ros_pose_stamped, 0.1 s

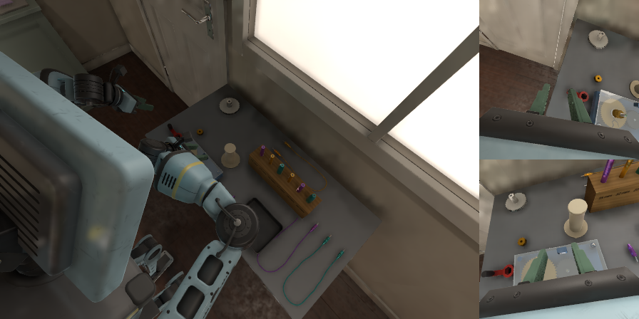R 520 102 885, 66 -6 -75, -8 -100 1, 47. L 506 375 931, 59 1 -81, 2 -100 0, 36. Base. Camera 345 -248 1574, 33 29 -90, 69 -73 2
right_pose: {position: {x: 0.5200, y: 0.1022, z: 0.8854}, orientation: {x: 0.934, y: -0.036, z: 0.355, w: 0.017}}
right_gripper: {position: 0.0467}
left_pose: {position: {x: 0.5062, y: 0.3747, z: 0.9306}, orientation: {x: -0.951, y: -0.010, z: -0.310, w: 0.004}}
left_gripper: {position: 0.0360}
base: {forward: 0.0000, left: 0.0000, turn_left: 0.000}

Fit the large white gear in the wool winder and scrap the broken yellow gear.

right_pose: {position: {x: 0.5262, y: 0.0997, z: 0.8644}, orientation: {x: 0.934, y: -0.041, z: 0.355, w: 0.019}}
left_pose: {position: {x: 0.5063, y: 0.3745, z: 0.9305}, orientation: {x: -0.951, y: -0.009, z: -0.310, w: 0.004}}
